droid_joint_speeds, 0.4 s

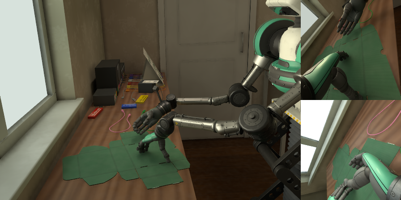R joints 26 12 7 65 69 -50 40, 641 -209 853, 34 93 -10, 79 -34 -51, 46, tips 15 16 125, 21 78 125, 4 78 125, -12 78 122, -28 80 109. L joints 51 7 -58 58 49 -48 -11, 573 -53 770, -1 -1 -100, -66 75 0, 96, tips 15 25 116, 21 -118 116, 4 -119 117, -13 -119 114, -29 -116 94. Torso joints 287. Base. Camera 572 1081 1371, 1 -96 -30, -100 0 -5

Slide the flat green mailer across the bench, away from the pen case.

[0.06, 0.05, -0.14, -0.12, 0.12, 0.10, -0.03, 0.51, 0.000, 0.000, 0.000, 0.000, 0.000, 0.000, 0.000, 0.000, 0.000, 0.000, 0.000, 0.000, 0.000, 0.000, 0.000, -0.02, 0.15, -0.05, 0.09, 0.14, 0.04, -0.09, 0.00, 0.000, -0.007, 0.003, 0.000, -0.002, -0.001, 0.000, -0.004, 0.000, 0.000, 0.000, 0.000, 0.000, 0.000, 0.000, -0.001, 0.000, 0.000, 0.000]
